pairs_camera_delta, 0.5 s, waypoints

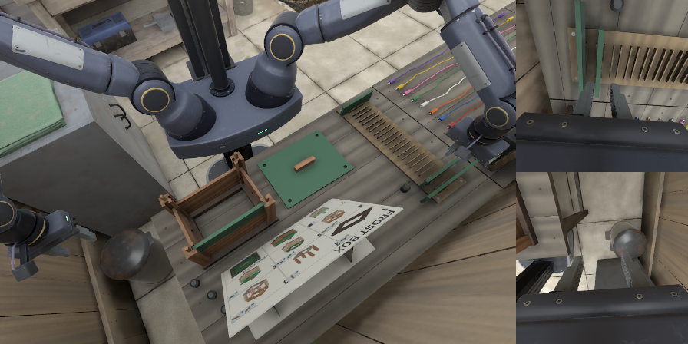R -442 177 603, 9 46 88, -84 51 -19, 56. L 560 -44 697, 20 38 90, -53 -73 42, 23. Base. Camera 777, -9 -46 -88

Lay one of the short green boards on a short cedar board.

R: position x=+0 y=+0 z=+0 | L: position x=+16 y=+6 z=+20 rotation rx=-0.4 ry=-0.1 rz=+0.0 | base forward=+0 left=+0 turn_left=+0.0
